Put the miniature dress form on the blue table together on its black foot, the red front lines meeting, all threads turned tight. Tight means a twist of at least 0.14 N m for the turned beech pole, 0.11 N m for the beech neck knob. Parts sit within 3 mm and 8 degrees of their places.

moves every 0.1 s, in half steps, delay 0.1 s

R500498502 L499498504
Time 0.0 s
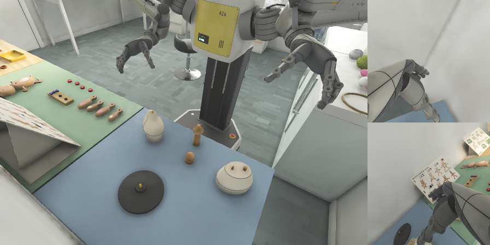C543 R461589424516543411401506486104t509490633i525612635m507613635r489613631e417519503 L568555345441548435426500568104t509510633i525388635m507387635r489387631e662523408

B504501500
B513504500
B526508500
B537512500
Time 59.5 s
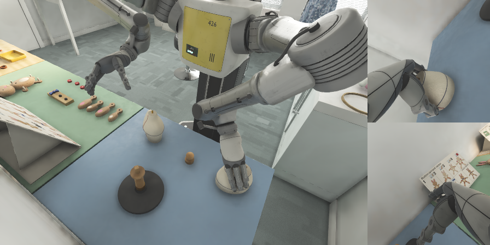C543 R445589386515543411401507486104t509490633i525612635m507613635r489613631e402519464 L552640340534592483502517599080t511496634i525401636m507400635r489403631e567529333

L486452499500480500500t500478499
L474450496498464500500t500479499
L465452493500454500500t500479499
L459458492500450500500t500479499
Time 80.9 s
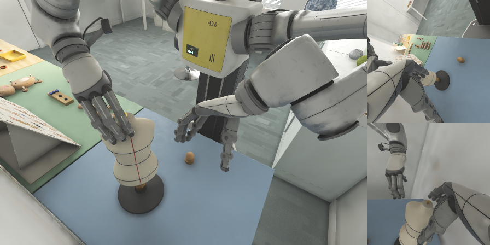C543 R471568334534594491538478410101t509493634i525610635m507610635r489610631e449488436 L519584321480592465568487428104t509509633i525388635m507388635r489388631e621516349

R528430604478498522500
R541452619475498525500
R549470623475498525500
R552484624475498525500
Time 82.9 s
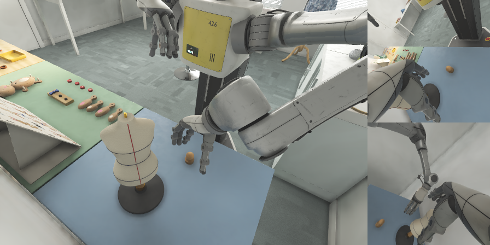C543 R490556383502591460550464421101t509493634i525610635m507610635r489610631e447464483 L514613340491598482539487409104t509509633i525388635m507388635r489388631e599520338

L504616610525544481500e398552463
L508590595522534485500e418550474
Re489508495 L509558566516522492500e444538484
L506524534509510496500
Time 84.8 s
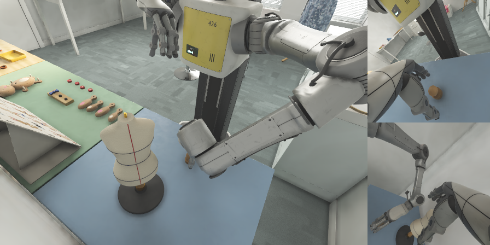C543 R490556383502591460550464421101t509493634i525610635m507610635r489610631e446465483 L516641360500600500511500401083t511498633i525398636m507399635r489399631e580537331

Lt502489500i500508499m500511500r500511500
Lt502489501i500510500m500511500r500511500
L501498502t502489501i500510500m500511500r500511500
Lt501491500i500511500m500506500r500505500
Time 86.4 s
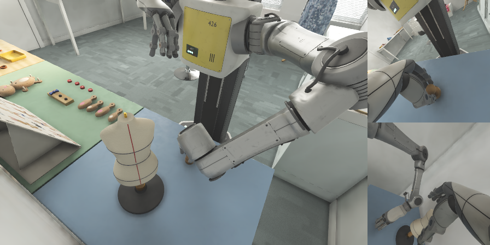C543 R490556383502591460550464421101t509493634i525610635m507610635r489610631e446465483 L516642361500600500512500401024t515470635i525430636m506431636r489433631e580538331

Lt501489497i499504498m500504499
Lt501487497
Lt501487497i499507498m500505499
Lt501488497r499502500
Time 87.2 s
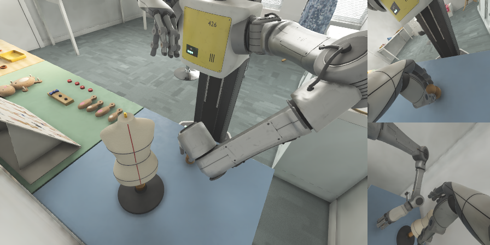C543 R493556385503592460552464422101t509493634i525610635m507610635r489610631e446465484 L516638360500600500512500401022t515469634i525430635m507432636r488437631e581535331

R540498555498486500500e477506517 L500406502500526500500t501486496
R537498552500486500500e480506516 L496388499500542500500t501485496i499509498m500506498
R529498542500490500500e485506511 L492376498500556500500t501483495i499510497m500507497
R517500525 L491372496500568498500t501484495
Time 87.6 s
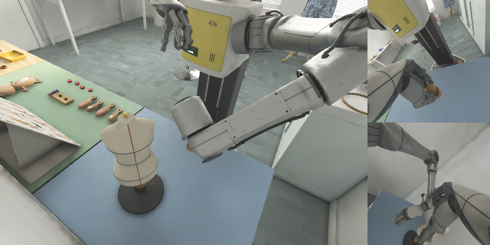C543 R500556396506591459558464427101t509493634i525610635m507610635r489610631e443466488 L515615360499600500483500401022t515469634i525430636m507432636r488437631e580523335

R505500512 L489370493500576498500t501484495
L486374490499580498500t501483495e444440526
L482378489499582498500t501483495e440440529
L478382489499582498500t501483495e441446531
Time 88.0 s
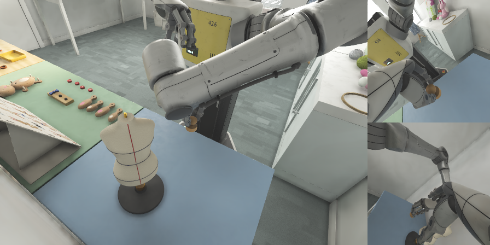C543 R501556397506591460559464428101t509493634i525610635m507610635r489610631e442466489 L512585357498600501426499433022t515469634i525431635m507432635r488437631e572510340

L477388484499580498500t501483495e447450532
R501498502 L472392481497582497500t501483495e447442541
L466394477497582497500t501483495e448420562
L461396474499582498500t501483495e451410577
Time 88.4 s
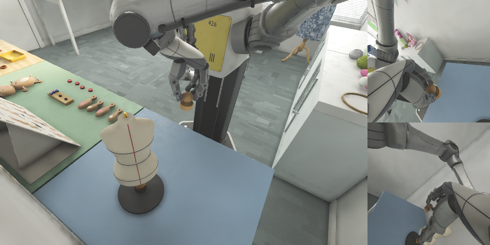C543 R501556397506591460559464428101t509493634i525610635m507610635r489610631e443466489 L507565352499600501402499479022t515469634i525431635m507432635r488437631e562496349

L454396468498582500500t501483495e458416580
L444404458496580501500t501483495e461438569
L433414447496580501500t501483495e459454560
L419438435496578499500t501483495e452480538
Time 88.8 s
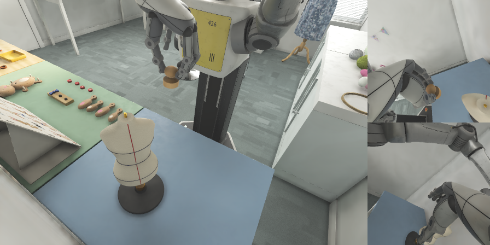C543 R501556397506591459559464428101t509493634i525610635m507610635r489610631e443466489 L495545343499600502407498538022t515469634i525431635m507432635r488437631e554482364

L408466428496572501500t501483495e447506514
L417510437496562501500t501483495e454522495
L438550452496550501500t501483495e469530482
L465562473497534503500t501483495e484528480
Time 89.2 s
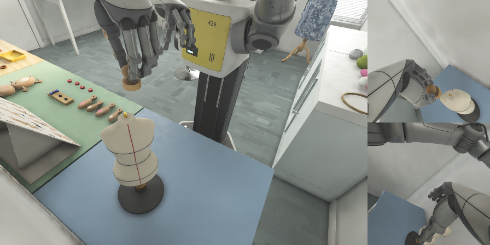C543 R501556397506591459559464428101t509493634i525610635m507610635r489610631e442466489 L478546330501600502434499575022t515469634i525431635m507432635r488437631e545485364

L488556491497518503500t501483495
L500532500498508501500t501483495
L501512502t501483495
Lt501483495
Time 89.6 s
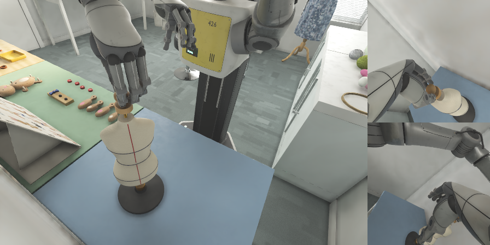C543 R501556397506591459559464428101t509493634i525610635m507610635r489610631e443466489 L476554329500600501440499580022t515469634i525431635m507432635r488437631e545488362

Lt501483495
L500498500t501483495
Lt501483495
Lt501484495
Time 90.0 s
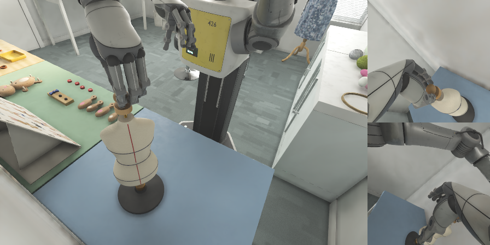C543 R501556397506591459559464428101t509493634i525610635m507610635r489610631e443466489 L476554328500600501440499580022t515469634i525431635m507432635r488437631e545488362

R504498501 Lt501484495
Lt501483495
Lt501483495
Lt501483495
Lt501484495
L501500502t501484495
L503504505t501484495
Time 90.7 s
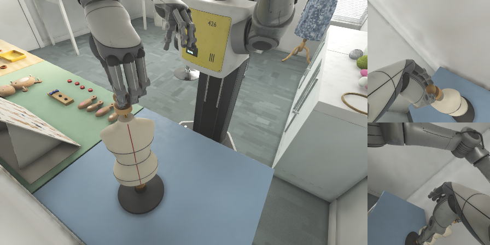C543 R501556397506591459559464428101t509493634i525610635m507610635r489610631e443466489 L476554328500600501440499580022t515469634i525431635m507432635r488437631e545488362

L503508505t501483496
L503508503t501483496
L501504502t501484496
Lt502483495
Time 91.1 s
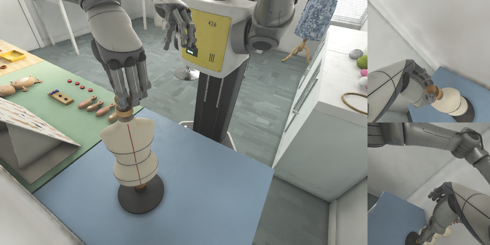C543 R501556397506591459559464428101t509493634i525610635m507610635r489610631e443466489 L476556329500600501440499580022t515469634i525431635m507432635r488437631e545488362

Lt502483495
Lt502483495
Lt502483495
Lt502483495
Lt502483495
L503500503t502484495
Lt502484495m499507497
Lt502484495
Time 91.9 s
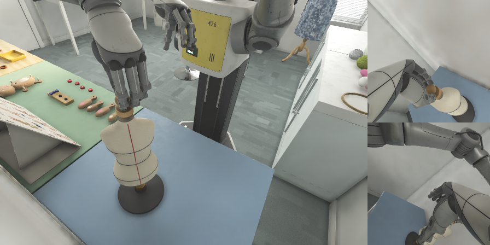C543 R501556397506591459559464428101t509493634i525610635m507610635r489610631e443466489 L476556329500600501440499580022t515469634i525431635m507432635r488437631e545488362

Lt502484495
Lt502484496
Lt502484496
Lt501484496
L500500500t501483496
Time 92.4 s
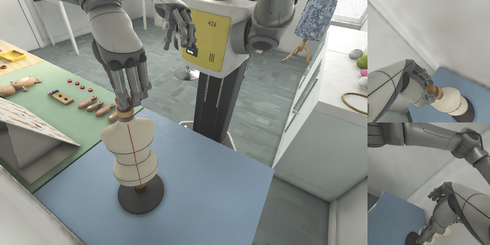C543 R501556397506591459559464428101t509493634i525610635m507610635r489610631e443466489 L476556329500600501440499580022t515469634i525431635m506432635r488437631e545488362

L500504500t501483496
L500506502t501483495
L501508502t501483495
L501510502t501483495
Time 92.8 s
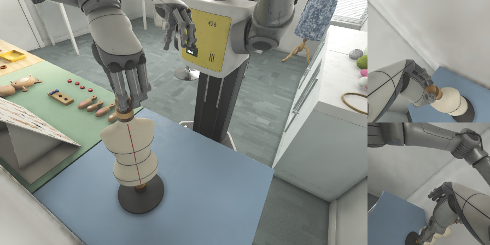C543 R501556397506591459559464428101t509493634i525610635m507610635r489610631e443466489 L476557329500600501440499580021t515469634i525431635m506432635r488437631e545489361

L501498502t501484495
L500496500t501484495
Lt501484495
Lt501484496
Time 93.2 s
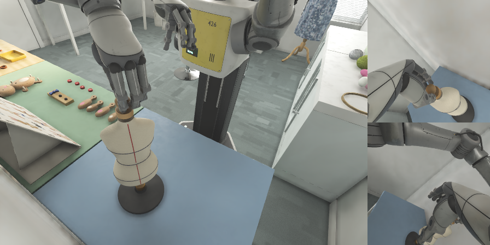C543 R501556396506591460559464428101t509493634i525610635m507610635r489610631e443466489 L476557329500600501440499580022t515469634i525431635m506432635r488437631e545489361

Lt501484496
Lt501484496
Lt501483496
L501496502t501483495
L501490502t501483495
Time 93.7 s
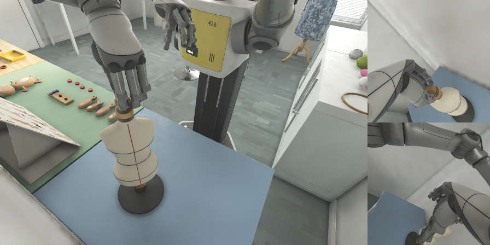C543 R501556397506591459559464428101t509493634i525610635m507610635r489610631e443466489 L476557329500600501440499580022t515469634i525431635m506432635r488437631e545489361

L501490502t501483495
L501492502t501484495
L501498502t501484495
L501502502t501484495
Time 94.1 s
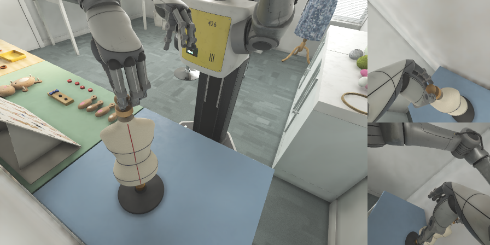C543 R501556397506591459559464428101t509493634i525610635m507610635r489610631e443466489 L476556329500600501440499580022t515469634i525431635m506432635r488437631e545488362

Lt501484495
Lt501484496
Lt501484496
Lt501484496
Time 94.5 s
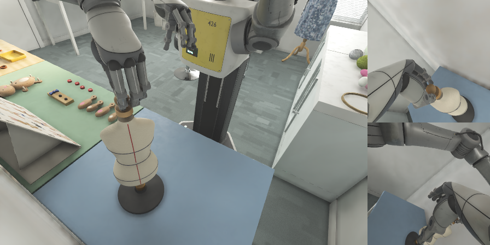C543 R501556397506591459559464428101t509493634i525610635m507610635r489610631e443466489 L476556329500600501440499580022t515469634i525431635m506432635r488437631e545488361

Lt501483495
L501500502t501483495
L501502502t501483495
L501504502t500484495
L501506502t500484495
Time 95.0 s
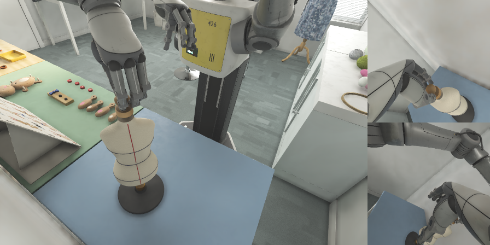C543 R501556397506591459559464428101t509493634i525610635m507610635r489610631e443466489 L476557329500600501440499580022t515469634i525431635m506432635r488437631e545489361

L501508502t500484495
L502508500t500484496m501506498
L502508500t500484496
L501508502t500484496
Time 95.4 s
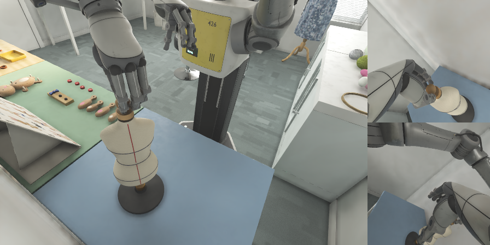C543 R501556397506591459559464428101t509493634i525610635m507610635r489610631e443466489 L476559329500600501440499580022t515469634i525431635m506432635r488437631e544489361

Lt500483495
Lt500483495
L502498500t500483495
Lt500483496
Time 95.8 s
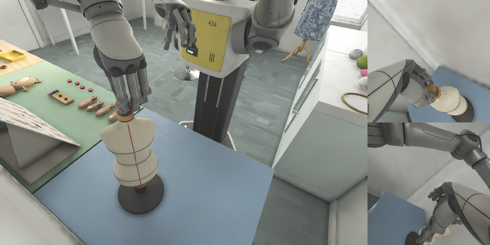C543 R501556397506591459559464428101t509493634i525610635m507610635r489610631e443466489 L476559329500600501440499580022t515469634i525431635m507432635r488437631e544489361

Lt500483496
Lt500483495
L501500502t500483495
Lt500483495
L502500500500512500500t500483495
L502498500500534500500t500483495
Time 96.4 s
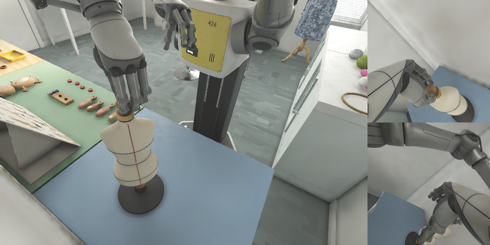C543 R501556397506591459559464428101t509493634i525610635m507610635r489610631e443466489 L476559329500600501441499581022t515469634i525431635m507432635r488437631e545489360

L502498500500560500500t501483495
L502500500500584502500t501483495
L504500501500598502500t501483495
L504500501500604502500t501483495e597516466
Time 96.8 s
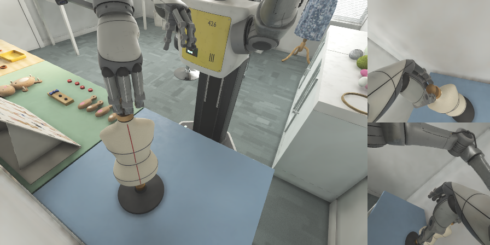C543 R501556397507591459559464428101t509493634i525610635m507610635r489610631e443466489 L476559329500600501487499599022t515469634i525431635m507432635r488437631e560489356

L502500500500606502500t501483495
L500500500500604500500t501483495
L500500500500604500500t501484495
L500500500501604502500t501483495
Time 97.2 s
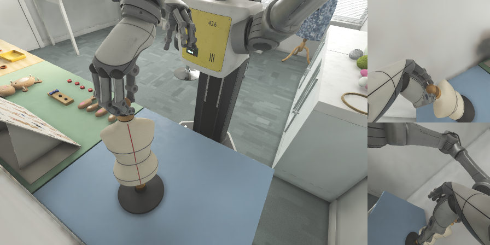C543 R502556397506591459559464428101t509493634i525610635m507610635r489610631e443466489 L476559329502600500560499580022t515469634i525431635m507432635r488437631e579498347

L502498499501580504500t501483495e545562466
L502498499501540504500t501483495
Lt501483495
Lt501483495
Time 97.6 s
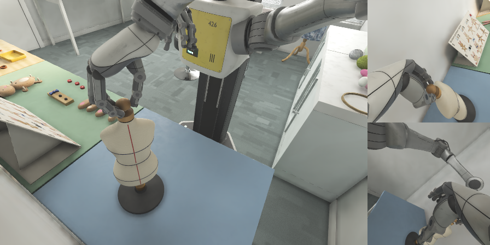C543 R502556396506591460559464428101t509493634i525610635m507610635r489610631e443466489 L476559328500600499590500544022t515469634i525431635m507432635r488437631e585506343

Lt501483495
Lt501483495m499507497
Lt501487497i499507498m500505498
L500498502500496500500t500496499i500502499m500502499
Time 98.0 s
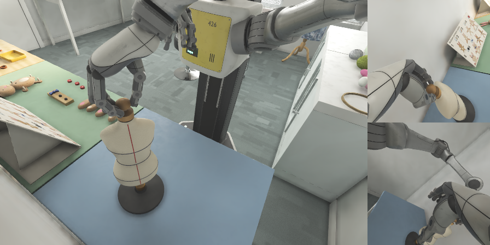C543 R502556396506591460559464428101t509493634i525610635m507610635r489610631e443466489 L476559328500600500590500544022t515469634i525431635m506432635r488437631e585506343

L500500502500488500500t500501500i500499500m501500500
L501500504500466500500m500499500r500499500
L501498504500442498500i500499500m500499500r500498500
L499498504506418493500t500501500i500499500m500498500
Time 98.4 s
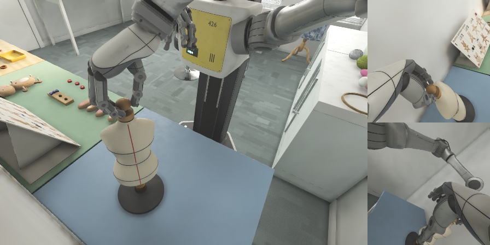C543 R502556396506591460559464428101t509493634i525610635m507610635r489610631e443466489 L476559328500600501581500559025t515471634i525429635m507431635r488437631e582501345

L499496504511400490500t500503500i500497500m500497500r500496500e415444537
L498496501514392491500t499506500i499494500m500493500r500492500
L500496502518390494500t499504500r500489500e406470531
L502498500521390497500t500502500i500498500r500490500
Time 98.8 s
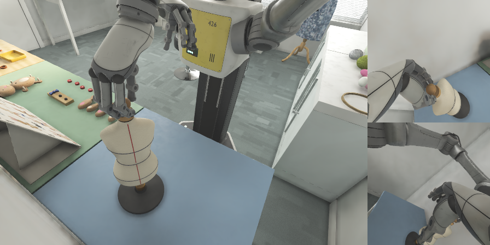C543 R501556397506591460559464428101t509493634i525610635m507610635r489610631e443466489 L476559329501599512520488597034t514475634i525424635m507426635r488431631e565492352

L504496499520390501500
L504498501519392505500e442508509
L505498503517392508500
L505496505512392509500
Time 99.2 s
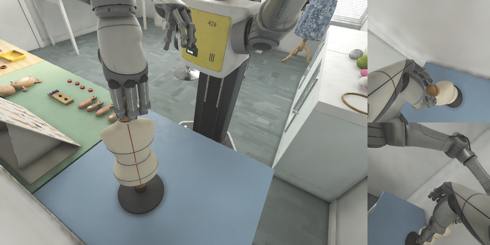C543 R501556397506591460559464428101t509493634i525610635m507610635r489610631e443466489 L476559329480596521437471572036t514476634i525424635m507423635r488423631e554492354

L505498505508392508500e469512501
L503500505505392505500
L502498507502390500500
L500498508502390500500
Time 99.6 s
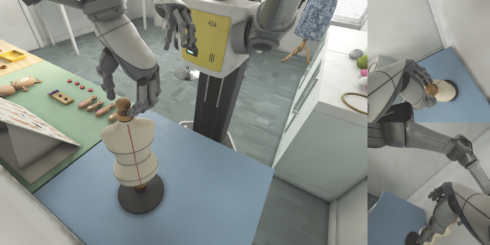C543 R502556397506591459559464428101t509493634i525610635m507610635r489610631e443466489 L475559329466594504407466513036t514476634i525424635m507423635r488423631e549494355

L500498508502392500500e478512499
L501498506502392500500e482508500
L499498506502392500500
L497498505502392500500e502520484
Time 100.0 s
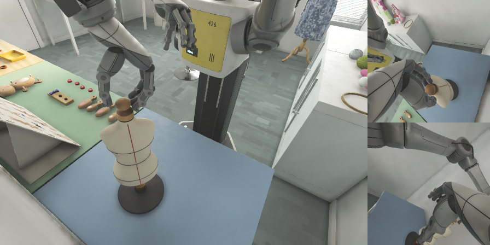C543 R501556397506591459559464428101t509493634i525610635m507610635r489610631e443466489 L476559329474594479427466441036t514476634i525424635m507423635r488423631e546496355

L497498505502392500500e511522478
L497500503501392502500e520522476
L498498501500392502500
L498498501501392502500e531510483
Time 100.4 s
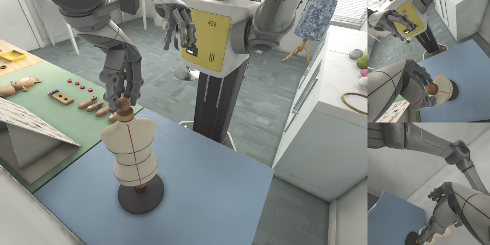C543 R501556396506591460559464428101t509493634i525610635m507610635r489610631e443466489 L475559329497594466492466406036t514476634i525424635m507423635r488423631e551498351

L496496501501392502500
L498498500501392502500e535496492
L498498500500398502500
L498498500500436502500e521496499
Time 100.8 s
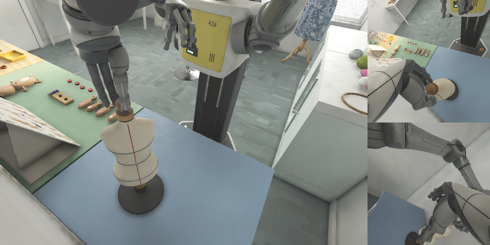C543 R501556397506591460559464428101t509493634i525610635m507610635r489610631e443466489 L476559329523594475562466429036t514476634i525424635m507423635r488423631e558496350

L499496504
hold
L500498502500500502500
hold
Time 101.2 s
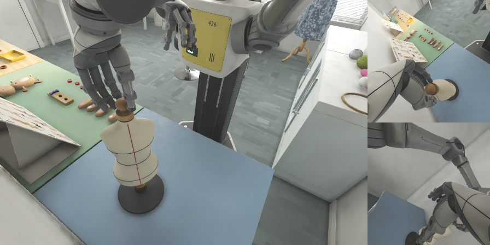C543 R501556396506591459559464428101t509493634i525610635m507610635r489610631e443466489 L476559329526594479574466442036t514476634i525424635m507423635r488423631e559496350

Lt500497500i500502500m499502500r501502500
L501496502500502500500t501494500i500505500m499505500r501505500
L499496504502504500500t501491500i500508500m500509500r500508500
L499498504502504500500i500507500r500510500
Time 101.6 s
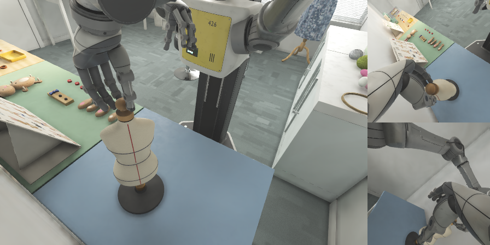C543 R502556397506591459559464428101t509493634i525610635m507610635r489610631e443466489 L476559329526594479574467442029t515472634i525427635m506427635r489426631e559497350

L500500502500504500500t500498499i499501499m500499499r500504500
L501498502498510500500t500491497i499502499m500499499
L503498503500520500500t501485495i499505498m500501498
L503498503500556500500t501486496i499508498
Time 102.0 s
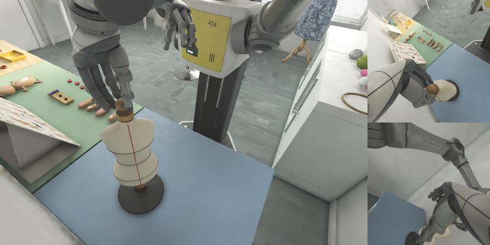C543 R501556397506591459559464428101t509493634i525610635m507610635r489610631e443466489 L475559329524594478570467437024t516468634i525428635m507428635r489432631e558498349

L505498505500596500500t501487496i499511497m500506498r500501500
L505500505500614500500t500488497r500502500
L505500505500616500500t500488497e457522498
L505500503498616500500t500487497
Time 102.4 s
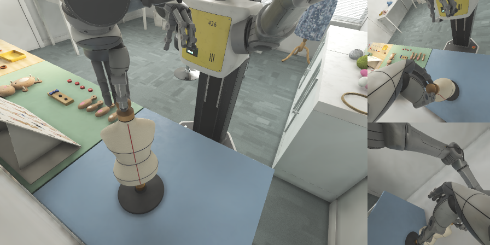C543 R501556396506591460559464428101t509493634i525610635m507610635r489610631e443466489 L475559329504594467514467407022t516467633i525429635m507429635r489433631e552503347

L505500503498616500500t500487497
L506500499499616498500t500487497
L505500497499616498500t500487496e477500509
L504500499499616498500t500487496
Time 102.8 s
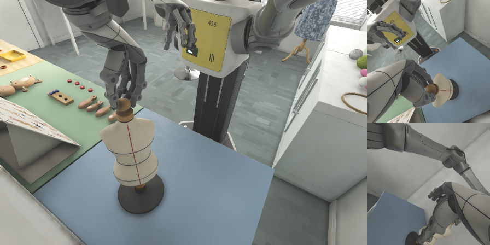C543 R501556397506591459559464428101t509493634i525610635m507610635r489610631e443466489 L475559329476594475438466429022t516467634i525429635m507429635r489433631e549503348

L504500499499616498500t500487496
L503498497499616498500t500487496
L501500496499618498500t500487496e510490502
L501500496498616500500t500487496
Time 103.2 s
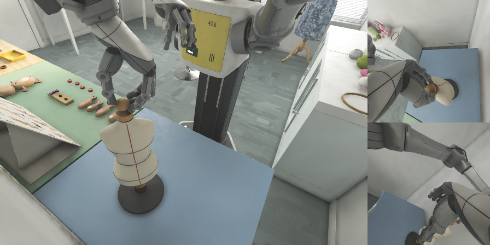C543 R501556397506591459559464428101t509493634i525610635m507610635r489610631e443466489 L475559329465594501406465502022t516467633i525429635m507429635r489433631e551501349

L499498498498616500500t500487496
L499498498498616500500t500487496
L499498498498616500500t500487496e533502491
L496498499498614501500t500487496
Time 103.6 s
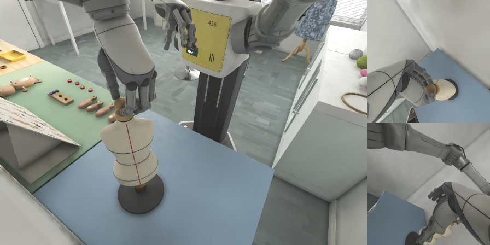C543 R501556397506591459559464428101t509493634i525610635m507610635r489610631e443466489 L475559329479594527441465573022t516467633i525429635m507429635r489433631e557501347

L496498501498616501500t500487496
L495498503498616501500t500487496
L495498503498616501500t500487496
L495498503500616502500t500487497e526530479
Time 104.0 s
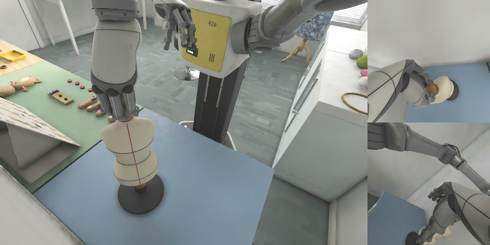C543 R502556397506591459559464428101t509493634i525610635m507610635r489610631e443466489 L475559329507594533518466592022t516467633i525429635m507429635r489433631e565506343

L497498505499606504500t500487497
L499498504499566504500t500487496
L500498502500524502500t500487496m500504499
Lt499487496
